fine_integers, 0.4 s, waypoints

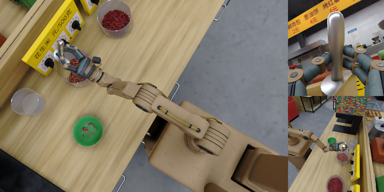R 628 10 1100, 85 4 53, 25 -91 -32, 10, tips 0 -11 120, 10 14 122, -10 11 121. Camera 236 118 1842, 9 -16 -98, -86 -51 0
62786,981,109963,-13385,2309,-24000,958,0,-1123,12033,967,1423,12184,-967,1127,12097

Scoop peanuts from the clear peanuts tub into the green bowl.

63085,988,108349,-15345,669,-24579,0,0,1144,10740,967,-963,10896,-967,-612,11243
